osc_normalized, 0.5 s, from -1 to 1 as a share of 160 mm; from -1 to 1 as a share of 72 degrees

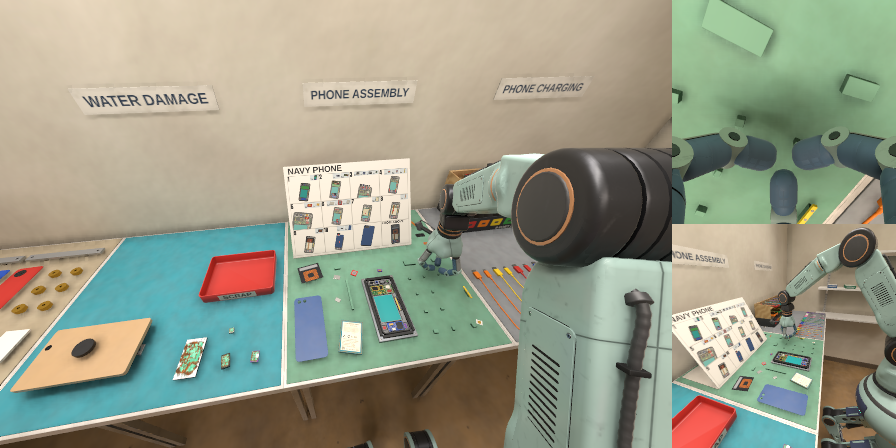R 449 -180 31, -3 -6 -100, -8 -99 6, 13, tips 0 -14 132, 13 7 132, -13 7 132. Base. Camera 64 196 576, 76 -12 -64, -16 -99 0

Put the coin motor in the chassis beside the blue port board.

[0.011, -0.264, -0.071, -0.013, -0.009, -0.130, 0.81, 0.000, 0.000, 0.000, 0.000, 0.000, 0.000, 0.000, 0.000, 0.000, 0.000, 0.000, 0.000]
